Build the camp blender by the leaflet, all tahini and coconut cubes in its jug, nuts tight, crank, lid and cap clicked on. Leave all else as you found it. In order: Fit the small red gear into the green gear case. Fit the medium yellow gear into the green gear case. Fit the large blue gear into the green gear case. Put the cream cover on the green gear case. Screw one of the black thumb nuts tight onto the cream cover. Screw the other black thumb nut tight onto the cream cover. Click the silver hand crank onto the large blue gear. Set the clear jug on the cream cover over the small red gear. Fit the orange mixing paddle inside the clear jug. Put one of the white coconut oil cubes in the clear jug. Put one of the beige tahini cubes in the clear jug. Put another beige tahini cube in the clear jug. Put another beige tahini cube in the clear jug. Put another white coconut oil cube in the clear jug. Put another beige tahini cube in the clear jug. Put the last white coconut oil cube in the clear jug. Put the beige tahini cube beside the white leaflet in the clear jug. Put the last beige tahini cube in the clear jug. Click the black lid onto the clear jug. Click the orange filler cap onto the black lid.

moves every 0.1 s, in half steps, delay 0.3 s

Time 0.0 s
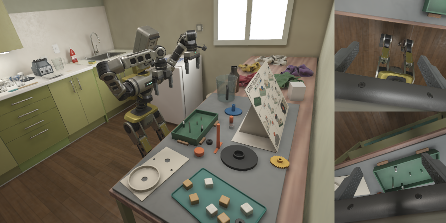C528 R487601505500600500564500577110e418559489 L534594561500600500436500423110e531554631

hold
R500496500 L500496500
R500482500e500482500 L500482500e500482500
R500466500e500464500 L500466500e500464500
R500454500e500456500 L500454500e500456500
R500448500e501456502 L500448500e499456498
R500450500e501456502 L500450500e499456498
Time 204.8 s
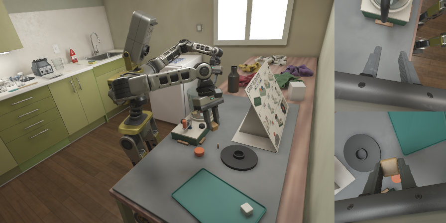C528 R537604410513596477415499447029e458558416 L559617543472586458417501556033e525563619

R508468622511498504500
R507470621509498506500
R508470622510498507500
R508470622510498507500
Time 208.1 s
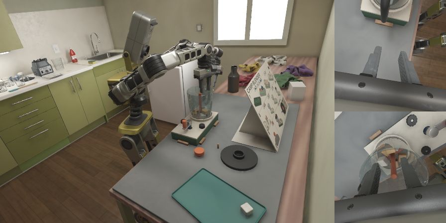C528 R542598488501600498418500442039e483548445 L559617543472586458417501556033e525563619

R507536374479504489500
R507540374479504489500
R507542374479502489500e465514454
R508542376479502486500
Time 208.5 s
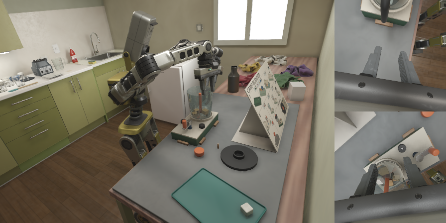C528 R543598468508599487417499444049e478548438 L559617543472586458417501556033e525563619

R507542377479502486500
R507544377480504487500
R508546378480504487500
R506546380480502487500
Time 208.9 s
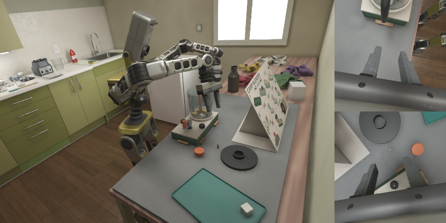C528 R545607440516594471416498446049e470552427 L559617543472586458417501556033e525563619

R505550381479502489500e476546465
R507552381480502487500e481560465
R509554383480502487500e483558471
R507554384480502487500
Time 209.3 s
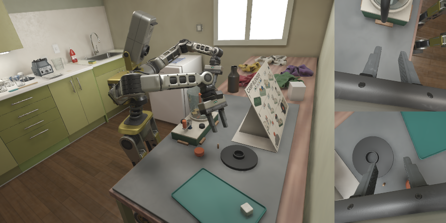C528 R546618410525586456415498448049e463562417 L559617543472586458417501556033e525563619

R507556387480502487500e491552482
R505558388482502486500e495558484
R504560394482502486500e501548492
R505556408483502488500
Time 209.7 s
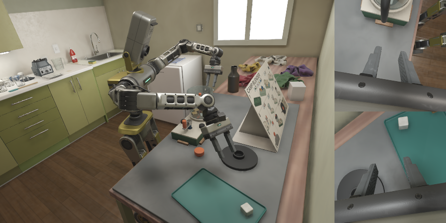C528 R548630385531577444414498450049e460574412 L559617543472586458417501556033e525563619

R506540435488502491500
R504526462494502495500
R503512485498500497500
hold
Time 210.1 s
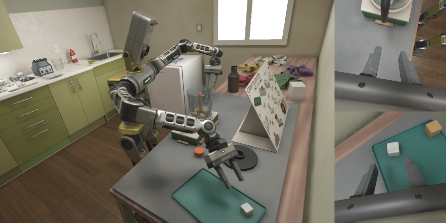C528 R548641365536567435413499451049e461581411 L559617543472586458417501556033e525563619

hold
R504500499500504500497
R508504497500508500500
R511512492500510500497
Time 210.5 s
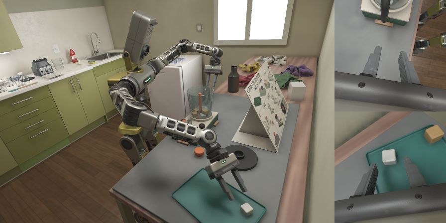C528 R549645360537564433413500451049e462584411 L559617543472586458417501556033e525563619

R513518485500510500500
R516526475500506500497
R517532467
R514528469500500500497
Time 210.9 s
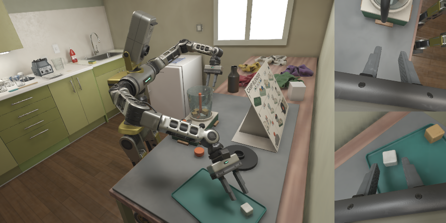C528 R551647359533564431410500457043e468587414 L559617543472586458417501556033e525563619

R511520479
R506510491499500498497
hold
R499498498500500500497
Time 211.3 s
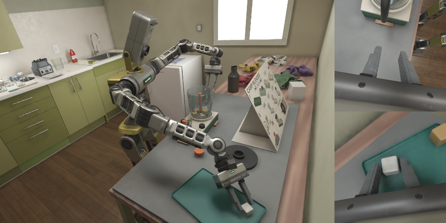C528 R554652353532564430409500458037e473592417 L559617543472586458417501556033e525563619

hold
R500500500500500500497
hold
hold
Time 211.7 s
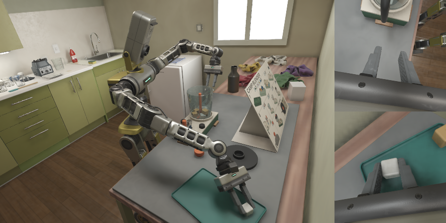C528 R554653352532564430409500458031e475594419 L559617543472586458417501556033e525563619

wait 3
R499502498
hold
hold
R500488500
R498472501
R498448511501500502500
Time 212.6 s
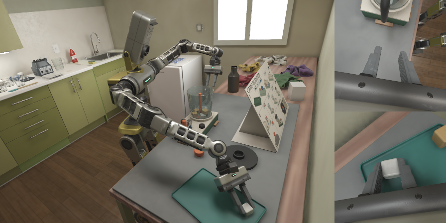C528 R554653352532564430409500458030e475594418 L559617543472586458417501556033e525563619

R496434528504498505500
R492432556506494508500
R486438581510492513500
R482442599512492516500e470444490
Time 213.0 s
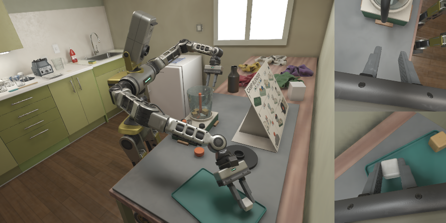C528 R554645353532565431409499458030e473590417 L559617543472586458417501556033e525563619

R482446612513490517500e476450495
R480450616513488517500e482456499
R480452616515488519500e491460504
R480452616515488519500e497462510
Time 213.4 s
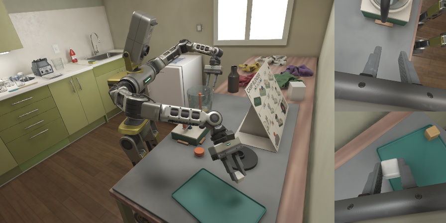C528 R550630375529574439413493451030e464576413 L559617543472586458417501556033e525563619

R481452620513488517500
R481454620515486516500
R481456620516486518500
R481456620516486518500
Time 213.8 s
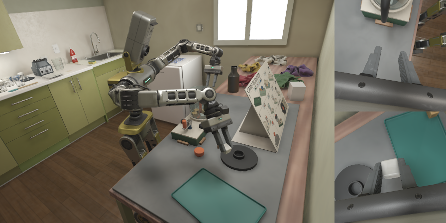C528 R546621396524582448418488444030e462569414 L559617543472586458417501556033e525563619

R481456623515486516500
R481456623517486515500e523464530
R481454620517486515500
R481454620517486515500
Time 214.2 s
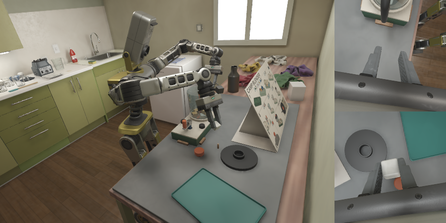C528 R542610426519590460427485433030e465561419 L559617543472586458417501556033e525563619

R479456621518486514500
R479454621517484512500
R481454620517484512500
R481462620517484512500
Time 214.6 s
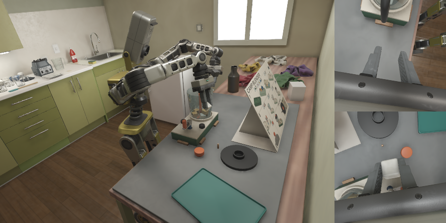C528 R538601448513595471436486425030e469556424 L559617543472586458417501556033e525563619

R481474623518484511500e530480550
R479490624518484511500e530486550
R478504623518484511500
R482524605517486509500
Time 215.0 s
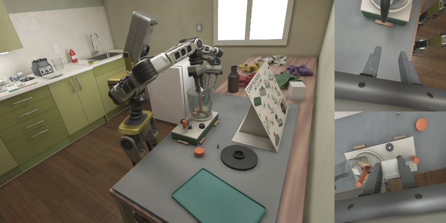C528 R533592478507599486448492415030e478550436 L559617543472586458417501556033e525563619

R487546578513490507500
R493574543508494504500
R497592520
R501598504
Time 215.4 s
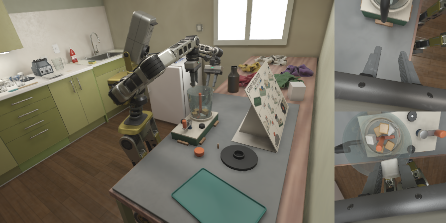C528 R529595499501600497456498410030e483550444 L559617543472586458417501556033e525563619

R500592500
R499572498
R500546500
R500522500
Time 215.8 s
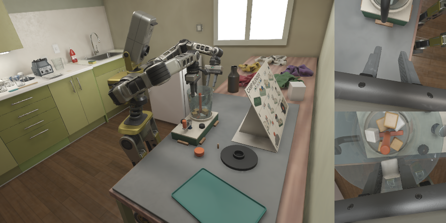C528 R529614503500600500458500409030e488557444 L559617543472586458417501556033e525563619

R500506500500500500510
hold
hold
hold
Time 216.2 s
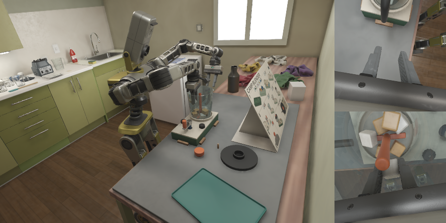C528 R528623503500600500458500409030e490562442 L559617543472586458417501556033e525563619

R500500500
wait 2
R500484500 L512502503498506491516
R500464500 L530504507496512478500
R500438500 L553510513494522462500
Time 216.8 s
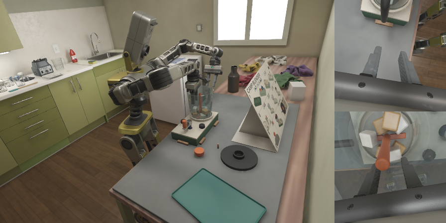C528 R529623503500600500458500409040e490562442 L559617543472586458417501556033e525563619

R499416498 L573514517491530449500
R496406495 L585518519492534440500
R490412487 L589522520495538438500
R475434464e463470475 L590526522499538436500
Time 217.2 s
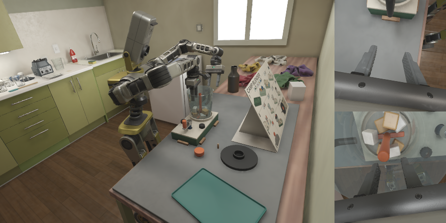C528 R529613503500600500458500409040e488557443 L567619545485589457427519566049e525565620

R457460440 L591528521503536435500
R444486420 L590530519507536434500
R436508410 L590534519510536434500
R437530407 L589538520515534433500e507524500
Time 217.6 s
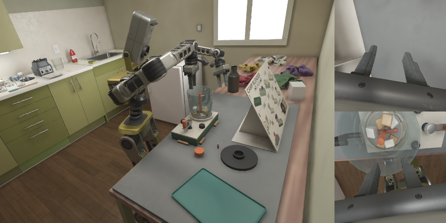C528 R526597499500600500458500409040e483551441 L584623549510589455458545579049e525568622

R438544412 L589540520517532434500
R440558415 L589544520520530434500
R444566420 L587548522523528435500
R447568424e419550446 L584550521525526438500
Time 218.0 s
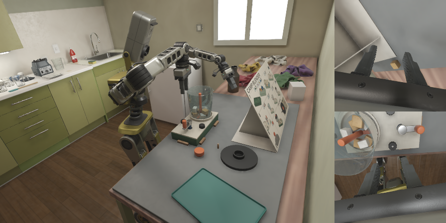C528 R513598481500600500458500409040e469555424 L603630553540580455505548588049e526574623

R451562432 L577546519526522442500
R463546448 L558536514519514455500
R475530464 L537526509513508470500
R488514484e484512495 L522512506506504485500e502534496
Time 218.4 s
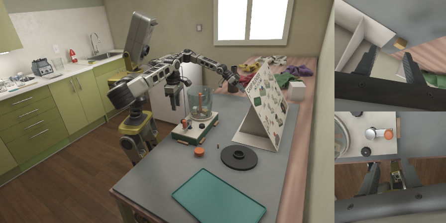C528 R500612463500600500458500409040e452566411 L622640558564562455541521589049e530583620

R496504495
L502502503
hold
hold
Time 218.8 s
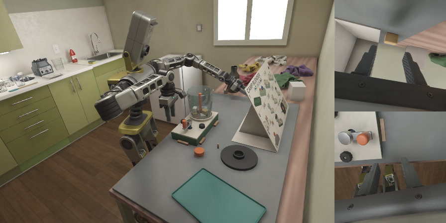C528 R494619455500600500458500409040e442572406 L631645560574550456551500586049e532591616

hold
L508504497500504500497
L516508491500506500500e503528488
L519512488500508500497
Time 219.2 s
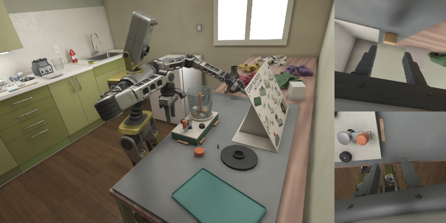C528 R494619455500600500458500409040e442572406 L631646560574550456551500586049e532591616

L527514479502508499500
L534522479502506499497
L538526474
L537526476500502500497
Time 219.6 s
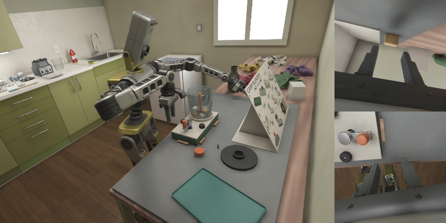C528 R494619455500600500458500409040e442572406 L635647558572550453555500584043e533597614

L530518480
L519514488500500500497
L509508496
L503504500502498499497
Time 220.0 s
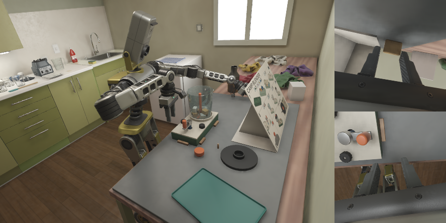C528 R494619455500600500458500409040e442572406 L642653552571550450557501582037e535607600

L501500502
L501498502500500500497
hold
L500500500500500500497
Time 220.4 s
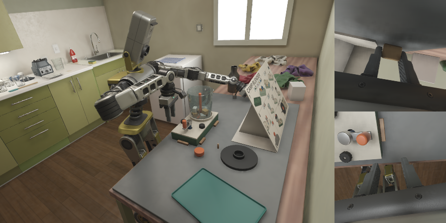C528 R494619455500600500458500409040e442572406 L644654551571550451556500583031e536609592

hold
L500500500
L500496500
L500480500
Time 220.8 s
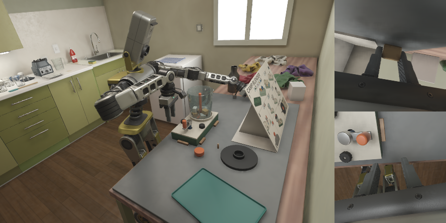C528 R494619455500600500458500409040e442572406 L644654551571550451557500582029e536609592

L500458500
L500430500
L500406500
L500392500
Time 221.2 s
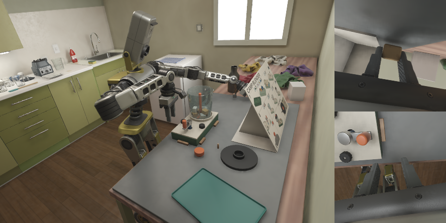C528 R494619455500600500458500409040e442572406 L644651551571550451557500582029e536608593

L500386500
L500386500
L498386501
L499386498
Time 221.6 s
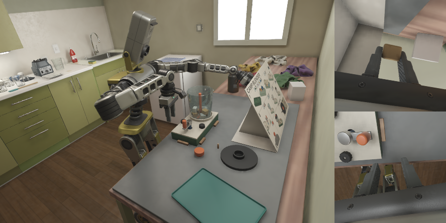C528 R494619455500600500458500409040e442572406 L644631551571550451556500583029e537597601

L500384500
L502384499
L502386499
L499394498
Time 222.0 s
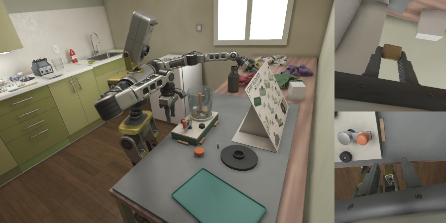C528 R494619455500600500458500409040e442572406 L644603551571550451556500583029e537582601

L500400500
L492406499502502499500
L479412499507502500500
L470434500510504503500
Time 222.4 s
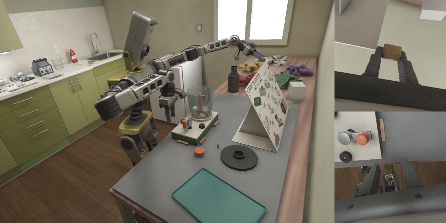C528 R494619455500600500458500409040e442572406 L644579552571550451557500582029e537571591

L464466499512506503500
L463490501512506503500
L461498505512504503500
L460494500512506503500
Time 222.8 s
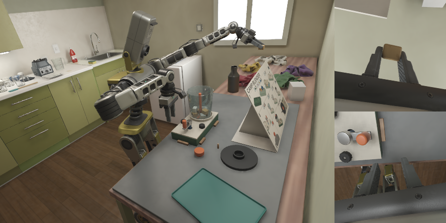C528 R494619455500600500458500409040e442572406 L639565551569554452559496581029e535563585

L449496496515508503500
L417502493526514508500e472474556
L387506491534520512500
L370510481538526514500
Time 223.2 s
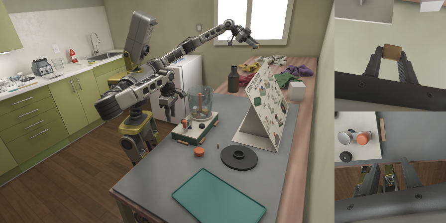C528 R494619455500600500458500409040e442572406 L629564551566561455563488577029e531560601

L368516472539528515500
L371522465539530515500
L373526459539532518500
L376528453536534521500
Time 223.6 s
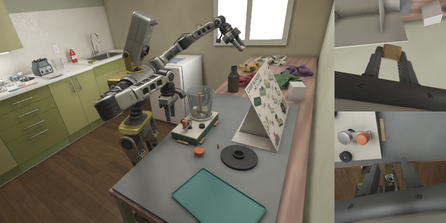C528 R494619455500600500458500409040e442572406 L606566548555575462574477563029e526555610

L379530444533534520500e496472468
L383534436531534521500e499472456
L389536431530536523500
L396540426527536522500
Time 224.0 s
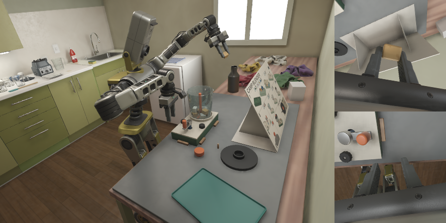C528 R494619455500600500458500409040e442572406 L576572538535591476591474533029e523549609

L401542422525534523500
L407544420523534523500
L418550422517530522500
L436564436513524517500
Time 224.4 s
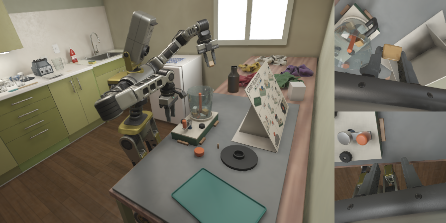C528 R494619455500600500458500409040e442572407 L556580525518598488598483507029e524546599

L456578456510516513500e514520452
L479594479503508508500e518528481
L494602492500504503500e522536499
L500604500
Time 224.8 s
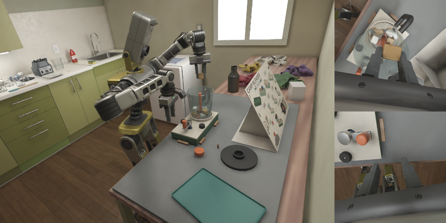C528 R494619455500600500458500409040e442572407 L539592510502600499599498485029e527548582

L500594500
L500570500
L500544500
L500520500
